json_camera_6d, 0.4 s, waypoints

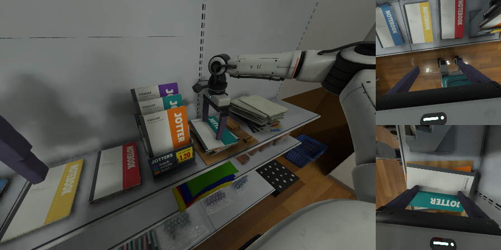R 106 10 566, 0 81 59, -31 -56 77, 128. L -270 83 146, 0 81 59, 88 -28 38, 128. Base. Head -28 36. Camera 416, 0 -81 -59
{"right": {"position": [0.106, 0.010, 0.566], "rotation": [-0.951, 0.184, -0.247, -0.308, -0.561, 0.768], "gripper": 0.128}, "left": {"position": [-0.270, 0.083, 0.146], "rotation": [-0.467, -0.523, 0.713, 0.884, -0.277, 0.376], "gripper": 0.128}, "base": [0.000, 0.000, 0.000], "head": [-0.486, 0.633]}

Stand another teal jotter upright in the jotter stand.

{"right": {"position": [0.109, 0.019, 0.568], "rotation": [-0.976, 0.129, -0.173, -0.216, -0.579, 0.787], "gripper": 0.128}, "left": {"position": [-0.270, 0.083, 0.146], "rotation": [-0.467, -0.523, 0.713, 0.884, -0.277, 0.376], "gripper": 0.128}, "base": [0.000, 0.000, 0.000], "head": [-0.485, 0.633]}
